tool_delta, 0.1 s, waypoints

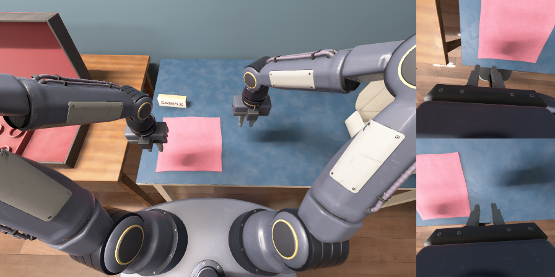R 135 574 391, 0 100 0, 100 0 1, 26. L -173 576 292, 0 100 0, 100 0 1, 26. Base. Head 0 60. Camera 737, 0 87 50, 100 0 0

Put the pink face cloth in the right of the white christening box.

R500500500500500500500 L500500500500500500500 B500510500 E497499
